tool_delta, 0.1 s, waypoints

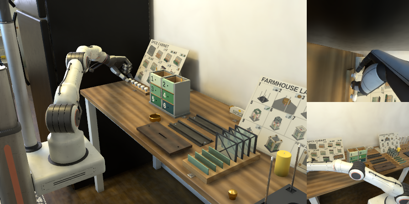R -177 651 1948, 68 71 -20, 29 -1 96, 21, tips 21 37 177, 21 96 178, 9 62 106, -14 57 94, -30 56 85. Base. Camera 694, -1 39 92, 100 2 0

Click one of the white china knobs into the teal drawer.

R500500501501501501481t500513500i501487500m500500500r500500500l500500500 B501499500
